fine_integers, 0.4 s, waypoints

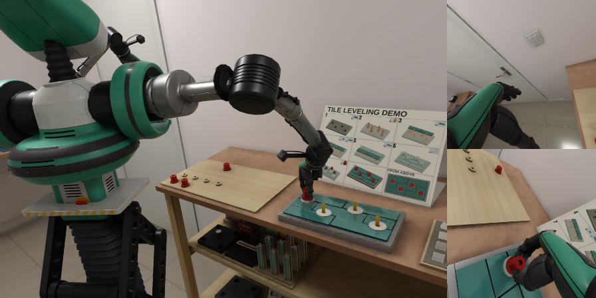R 222 -602 917, 0 0 -100, 98 17 0, 21, tips 14 28 124, 24 65 126, 6 62 125, -10 43 56, -22 42 51. L 548 61 1295, 0 0 -100, -100 0 0, 96, tips 15 12 123, 21 -106 124, 4 -106 125, -13 -107 122, -28 -104 102. Base. Camera -705 -555 1412, 92 21 -33, 18 -97 -13
22241,-60152,91654,20166,24037,-13,2075,1355,2778,12405,2400,6471,12600,626,6236,12452,-1037,4294,5588,-2195,4163,5120,54757,6106,129454,22202,-22208,-2,9600,1509,1198,12309,2107,-10567,12423,400,-10621,12530,-1252,-10689,12155,-2811,-10439,10221,0,0,0

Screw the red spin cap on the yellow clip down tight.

22252,-60165,91717,20062,24126,-12,2927,1454,2273,12406,2417,7093,12603,623,6843,12462,-1056,4326,5569,-2128,4084,5139,54811,6045,129473,22201,-22211,-4,9600,1509,1198,12309,2107,-10567,12423,400,-10621,12529,-1252,-10689,12155,-2811,-10439,10221,19,8,2
